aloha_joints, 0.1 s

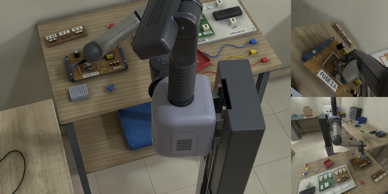R joints 86 99 67 117 39 75 -70, 343 -465 23, 0 0 -100, 24 -97 0, 0, tips 14 30 89, 16 46 92, 6 38 53, -9 36 47. Torso joints 825. Base. Camera 161 721 1365, -2 -61 -80, -100 5 -2
[1.497, 1.724, 1.161, 2.042, 0.679, 1.302, -1.214, 0.00, 0.014, 0.030, 0.089, 0.016, 0.046, 0.092, 0.006, 0.038, 0.053, -0.009, 0.036, 0.047, 0.825, 0.000, 0.000, 0.000]

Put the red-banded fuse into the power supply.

[1.497, 1.723, 1.160, 2.042, 0.677, 1.302, -1.213, 0.06, 0.014, 0.025, 0.090, 0.015, 0.052, 0.091, 0.006, 0.037, 0.054, -0.009, 0.035, 0.048, 0.825, 0.000, 0.000, 0.000]
